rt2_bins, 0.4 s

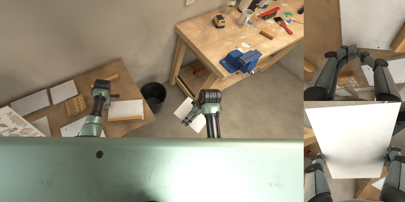R 365 -241 119, 3 0 -100, -74 67 -2, 126, tips 0 -81 142, 12 81 142, -12 81 143. L 453 306 40, -2 21 -98, -99 -14 -1, 0, tips 0 12 145, 12 -5 147, -12 -4 145. Base. Camera 114 0 830, 42 0 -91, 1 -100 0

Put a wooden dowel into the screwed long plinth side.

0 128 128 128 128 128 128 0 128 128 128 128 128 128 128 128 128 128 128 126 128 128 128 254 128 128 128 128 128 128 128 128 128 128 128 128
